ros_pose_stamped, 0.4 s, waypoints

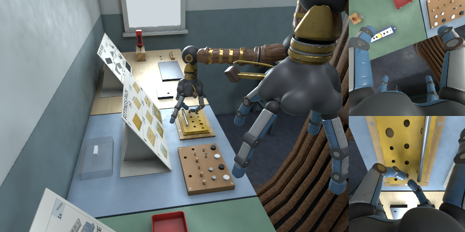R 439 -418 39, 0 0 -100, 60 -80 0, 13, tips 0 -17 163, 144 0 159, 0 16 163, -145 0 159. L 491 239 362, 0 0 -100, 26 -97 0, 195, tips 0 110 179, 110 0 179, 0 -110 179, -110 0 179. Base. Camera 785 516 672, -23 -80 -56, -96 28 -2
right_pose: {position: {x: 0.4385, y: -0.4177, z: 0.0387}, orientation: {x: -0.949, y: -0.315, z: -0.001, w: 0.000}}
right_gripper: {position: 0.0133}
right_thumb: {thumb_x: 0.0000, thumb_y: -0.0166, thumb_z: 0.1634}
right_index: {index_x: 0.1441, index_y: 0.0000, index_z: 0.1589}
right_middle: {middle_x: 0.0000, middle_y: 0.0164, middle_z: 0.1626}
right_ring: {ring_x: -0.1448, ring_y: 0.0000, ring_z: 0.1587}
left_pose: {position: {x: 0.4912, y: 0.2390, z: 0.3624}, orientation: {x: 0.991, y: 0.131, z: -0.002, w: 0.002}}
left_gripper: {position: 0.1954}
left_thumb: {thumb_x: 0.0000, thumb_y: 0.1097, thumb_z: 0.1788}
left_index: {index_x: 0.1098, index_y: 0.0000, index_z: 0.1788}
left_middle: {middle_x: 0.0000, middle_y: -0.1098, middle_z: 0.1788}
left_ring: {ring_x: -0.1098, ring_y: 0.0000, ring_z: 0.1788}
base: {forward: 0.0000, left: 0.0000, turn_left: 0.000}

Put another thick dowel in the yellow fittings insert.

right_pose: {position: {x: 0.4409, y: -0.4113, z: 0.0547}, orientation: {x: -0.949, y: -0.315, z: -0.002, w: 0.000}}
right_gripper: {position: 0.0139}
right_thumb: {thumb_x: 0.0000, thumb_y: -0.0167, thumb_z: 0.1634}
right_index: {index_x: 0.1452, index_y: 0.0000, index_z: 0.1577}
right_middle: {middle_x: 0.0000, middle_y: 0.0167, middle_z: 0.1626}
right_ring: {ring_x: -0.1466, ring_y: 0.0000, ring_z: 0.1569}
left_pose: {position: {x: 0.4912, y: 0.2389, z: 0.3624}, orientation: {x: 0.991, y: 0.131, z: -0.002, w: 0.002}}
base: {forward: 0.0002, left: 0.0000, turn_left: 0.000}
